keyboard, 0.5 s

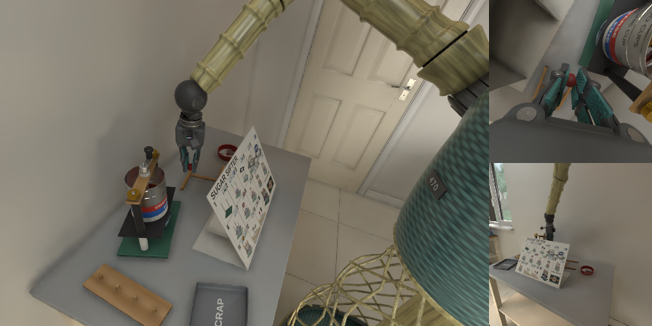R -108 507 617, -1 100 0, -100 -1 -3, 15. Base. Camera 720, 8 61 79, 99 -14 0

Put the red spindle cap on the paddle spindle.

> a56 r106 s54 x15
